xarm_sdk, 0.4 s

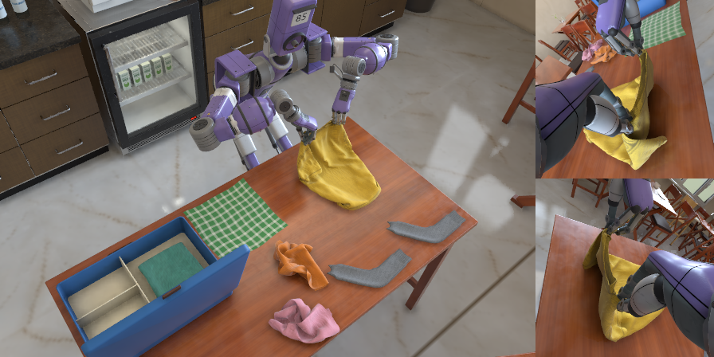R 415 -105 169, 1 -3 -100, 53 85 -2, 0, tips 14 43 124, 22 52 126, 5 46 124, -13 47 122. L 415 63 169, 1 2 -100, -53 85 2, 0, tips 14 -42 125, 21 -53 126, 3 -50 126, -13 -47 121. Base. Camera 1343 -1045 1486, -49 41 -77, 61 79 3
right.set_servo_cartesian([415.3, -104.6, 168.6, -178.8, 1.2, 148.0])
right.set_gripper_position(0)
right.move_thumb(13.9, 42.8, 124.3)
right.move_index(22.0, 51.8, 126.1)
right.move_middle(4.7, 46.0, 124.4)
right.move_ring(-12.9, 47.3, 121.7)
left.set_servo_cartesian([414.7, 62.9, 169.1, 179.1, 1.3, -148.2])
left.set_gripper_position(0)
left.move_thumb(14.4, -41.7, 125.3)
left.move_index(20.6, -53.1, 126.4)
left.move_middle(3.0, -49.7, 125.6)
left.move_ring(-12.9, -46.9, 121.2)
base.move(0.0, 0.0, 0.0)

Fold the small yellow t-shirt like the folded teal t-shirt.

right.set_servo_cartesian([465.0, -104.8, 224.3, -187.5, 0.7, 139.5])
right.move_thumb(19.4, 74.7, 107.7)
right.move_index(18.5, 28.8, 115.1)
right.move_middle(5.0, 38.1, 119.7)
right.move_ring(-12.9, 47.2, 121.7)
left.set_servo_cartesian([465.7, 63.1, 225.7, 187.6, 0.8, -139.7])
left.move_thumb(18.8, -77.2, 107.6)
left.move_index(19.2, -30.2, 116.2)
left.move_middle(4.9, -38.9, 119.7)
left.move_ring(-12.8, -47.2, 121.6)
